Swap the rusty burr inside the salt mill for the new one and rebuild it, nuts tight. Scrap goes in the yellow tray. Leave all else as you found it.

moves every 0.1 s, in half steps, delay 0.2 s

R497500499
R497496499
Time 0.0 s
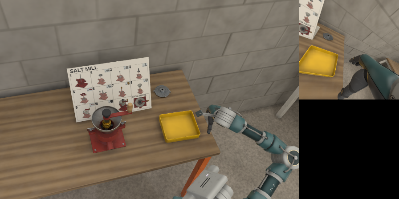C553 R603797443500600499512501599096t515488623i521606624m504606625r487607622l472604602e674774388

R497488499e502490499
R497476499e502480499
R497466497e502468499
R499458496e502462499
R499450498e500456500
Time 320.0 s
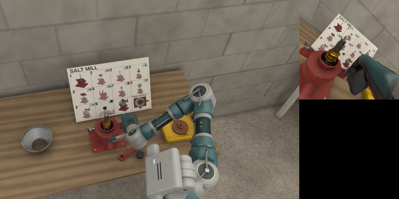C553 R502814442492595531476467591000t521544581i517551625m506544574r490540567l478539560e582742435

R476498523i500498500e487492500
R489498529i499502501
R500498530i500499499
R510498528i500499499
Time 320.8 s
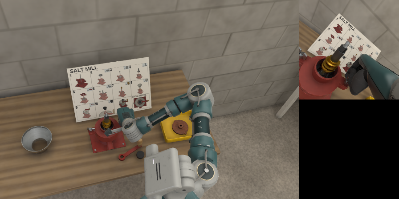C553 R499815451491595531475468591000t521544581i519541621m506544574r490540567l478539560e582741435

R530502483i500498499e518498496
R523502475i501496498
R509500478i501495498
Ri501494497
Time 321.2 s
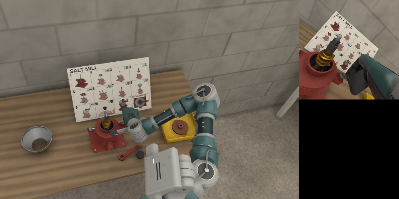C553 R504815449491594532476467591000t521544581i518544623m506544574r490540567l478539560e586741435

hold
hold
R501498496
Ri501495498
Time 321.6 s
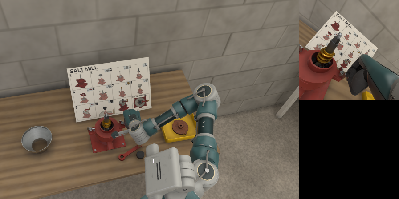C553 R505815448491595531476467591000t521544581i518542622m506544574r490540567l478539560e586741435

R500498494
R500498483
R499498473
R493500468
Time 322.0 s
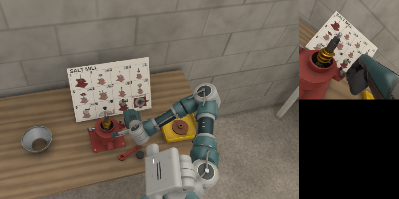C553 R505815448491595531476467591000t521544581i519542622m506544574r490540567l478539560e586741434

R482500472i500496498
R474500481i500498499
R471500489i499503502
R472498499i499505502
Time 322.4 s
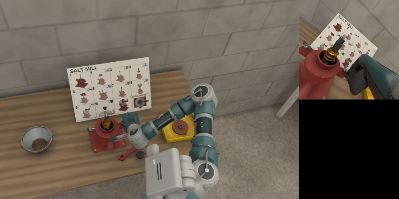C553 R502815442491595531476467591000t521544581i519539621m506544574r490540567l478539560e581742435

R474498509i499505502e477492502
R479498518i499503501
R486498522i499503501
R496500525
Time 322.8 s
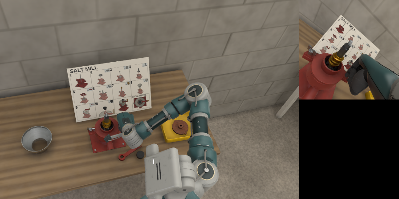C553 R497815444491595531476467591000t521544581i518544623m506544574r490540567l478539560e576741436

R505498526
R514498523
R521498518
R527500510i500501501
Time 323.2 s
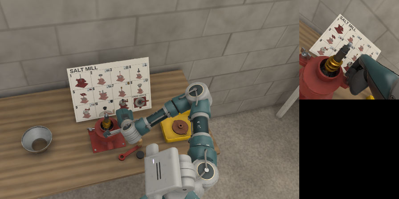C553 R497815449491595531476468591000t521544581i518546624m506544574r490540567l478539560e578741436

R530500502i500501501
R531500491
R528500482i500501500e518496496
R521500474i499501500
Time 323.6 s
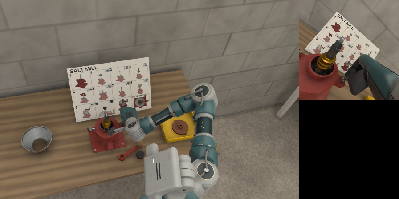C553 R502815451491595531476467591000t521544581i518547624m506544574r490540567l478539560e584741435

R510500469
R501500466i499502500
R491500467
R481500471
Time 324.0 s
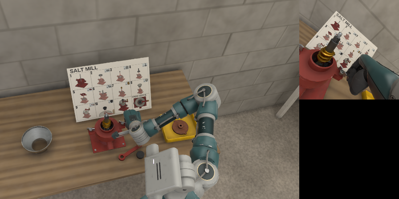C553 R506815447491594532476467591000t521544581i517548625m506544574r490540567l478539560e587741434

R473500478i499500500
R468500488i499500500
R468498499i500501500
R471498508
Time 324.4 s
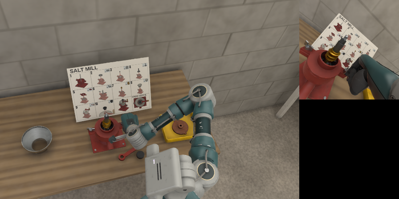C553 R501815442492595531476467591000t521544581i517548625m506544574r490540567l478539560e580742435

R474498517e485494501
R483498523i499503501e494492500
R493498528i499503501
R505498528
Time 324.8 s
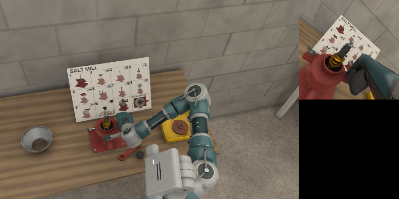C553 R496815445492595531475468591000t521544580i518545623m506544574r490540567l478539560e576741436

R514498527i499504501
R522498520
R527500512
R530500500i499505502
